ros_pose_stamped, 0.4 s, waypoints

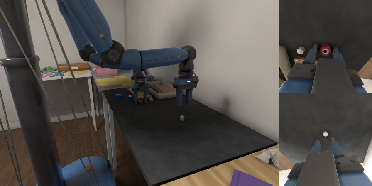R 563 -253 863, 0 0 -100, 100 0 0, 38. L 445 23 784, 0 0 -100, -100 0 0, 53. Base. Camera 135 -847 1151, 31 89 -32, 94 -33 -1
right_pose: {position: {x: 0.5632, y: -0.2527, z: 0.8628}, orientation: {x: 0.708, y: 0.707, z: 0.002, w: 0.001}}
right_gripper: {position: 0.0381}
left_pose: {position: {x: 0.4449, y: 0.0229, z: 0.7836}, orientation: {x: -0.708, y: 0.706, z: 0.001, w: 0.001}}
left_gripper: {position: 0.0528}
base: {forward: 0.0000, left: 0.0000, turn_left: 0.000}

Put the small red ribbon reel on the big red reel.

right_pose: {position: {x: 0.5632, y: -0.2527, z: 0.8629}, orientation: {x: 0.708, y: 0.707, z: 0.003, w: 0.001}}
left_pose: {position: {x: 0.4452, y: 0.0230, z: 0.7840}, orientation: {x: -0.708, y: 0.706, z: -0.003, w: 0.000}}
left_gripper: {position: 0.0428}
base: {forward: 0.0000, left: -0.0001, turn_left: 0.000}
